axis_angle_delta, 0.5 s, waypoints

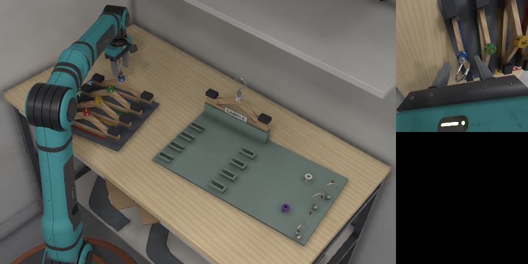R 692 182 150, 0 0 -100, -100 3 0, 56. Camera -612 -798 1376, 65 32 -69, 46 -89 3

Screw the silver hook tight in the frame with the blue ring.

position: 0.0 0.1 0.0; rotation: 0.00 0.00 1.00 68.9
